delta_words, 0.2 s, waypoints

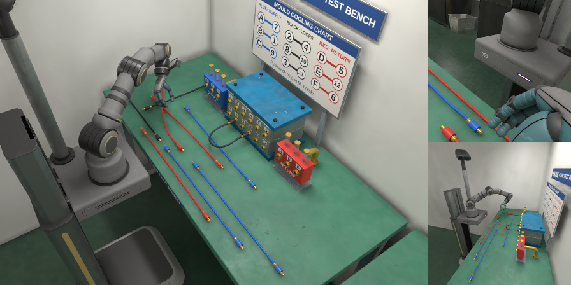R -197 1025 1227, 44 84 -30, -63 5 -78, 27, tips 13 19 104, 20 59 105, 6 60 105. Base. Camera 1190, 0 72 69, 100 0 0

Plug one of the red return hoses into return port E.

R left 14 down 24 near 1 tipnear 1 cw 10 tipleft 8 close 1t500500500i500500500m500500500 B500500500
